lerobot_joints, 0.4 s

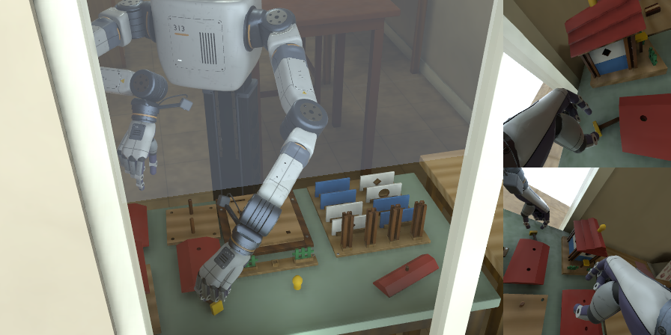R joints 88 18 -88 102 51 -88 84, 558 22 200, 0 0 -100, 100 0 0, 32, tips 15 14 124, 16 79 125, 6 44 74, -10 40 66, -22 39 60. L joints 67 27 -60 38 89 -56 -33, 743 256 55, -7 -12 -99, -84 54 0, 21, tips 16 -22 125, 21 -72 126, 6 -44 75, -10 -40 66, -21 -39 59. Torso joints 704. Base. Camera 1620 657 1066, -77 -27 -57, -30 95 -4
{"right_j1.pos": 87.7, "right_j2.pos": 17.6, "right_j3.pos": -87.7, "right_j4.pos": 101.8, "right_j5.pos": 51.2, "right_j6.pos": -88.2, "right_j7.pos": 84.1, "right_grip.pos": 34, "right_thumb_x.pos": 15.2, "right_thumb_y.pos": 14.3, "right_thumb_z.pos": 124.5, "right_index_x.pos": 15.5, "right_index_y.pos": 79.5, "right_index_z.pos": 125.4, "right_middle_x.pos": 6.3, "right_middle_y.pos": 43.6, "right_middle_z.pos": 74.4, "right_ring_x.pos": -10.0, "right_ring_y.pos": 40.4, "right_ring_z.pos": 66.3, "right_little_x.pos": -21.7, "right_little_y.pos": 39.4, "right_little_z.pos": 59.7, "left_j1.pos": 67.0, "left_j2.pos": 27.2, "left_j3.pos": -60.2, "left_j4.pos": 37.6, "left_j5.pos": 89.4, "left_j6.pos": -55.9, "left_j7.pos": -33.1, "left_grip.pos": 21, "left_thumb_x.pos": 15.7, "left_thumb_y.pos": -22.0, "left_thumb_z.pos": 124.7, "left_index_x.pos": 21.0, "left_index_y.pos": -71.6, "left_index_z.pos": 125.7, "left_middle_x.pos": 6.1, "left_middle_y.pos": -43.5, "left_middle_z.pos": 74.6, "left_ring_x.pos": -9.6, "left_ring_y.pos": -39.8, "left_ring_z.pos": 66.0, "left_little_x.pos": -21.0, "left_little_y.pos": -39.0, "left_little_z.pos": 59.4, "t1.pos": 703.7, "forward.pos": 0.0, "left.pos": 0.0, "turn_left.pos": 0.0}

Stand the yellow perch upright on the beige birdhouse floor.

{"right_j1.pos": 87.7, "right_j2.pos": 17.6, "right_j3.pos": -87.7, "right_j4.pos": 101.8, "right_j5.pos": 51.2, "right_j6.pos": -88.2, "right_j7.pos": 84.1, "right_grip.pos": 34, "right_thumb_x.pos": 15.3, "right_thumb_y.pos": 14.2, "right_thumb_z.pos": 124.5, "right_index_x.pos": 15.6, "right_index_y.pos": 79.6, "right_index_z.pos": 125.4, "right_middle_x.pos": 6.3, "right_middle_y.pos": 43.7, "right_middle_z.pos": 74.5, "right_ring_x.pos": -10.0, "right_ring_y.pos": 40.7, "right_ring_z.pos": 66.4, "right_little_x.pos": -21.5, "right_little_y.pos": 39.5, "right_little_z.pos": 59.7, "left_j1.pos": 65.1, "left_j2.pos": 29.7, "left_j3.pos": -61.4, "left_j4.pos": 43.2, "left_j5.pos": 85.8, "left_j6.pos": -51.0, "left_j7.pos": -25.1, "left_grip.pos": 22, "left_thumb_x.pos": 16.2, "left_thumb_y.pos": -22.0, "left_thumb_z.pos": 124.1, "left_index_x.pos": 21.0, "left_index_y.pos": -71.5, "left_index_z.pos": 125.8, "left_middle_x.pos": 6.0, "left_middle_y.pos": -43.5, "left_middle_z.pos": 74.2, "left_ring_x.pos": -9.7, "left_ring_y.pos": -39.7, "left_ring_z.pos": 65.9, "left_little_x.pos": -21.5, "left_little_y.pos": -38.8, "left_little_z.pos": 59.6, "t1.pos": 703.7, "forward.pos": 0.0, "left.pos": 0.0, "turn_left.pos": 0.0}
